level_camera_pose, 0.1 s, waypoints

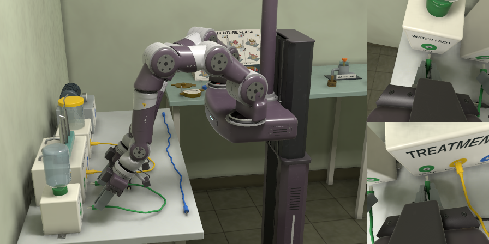R -290 781 1490, -62 78 -6, -11 -1 99, 14. L -272 780 1330, -59 81 -7, -12 0 99, 14. Base. Camera 843, -1 36 93, 100 2 0
R428695623438578494489499599014 L432695583441581493488500599014 B500500500

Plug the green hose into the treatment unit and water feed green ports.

R426695623438578494490499599000 L430695582441581493487500599000
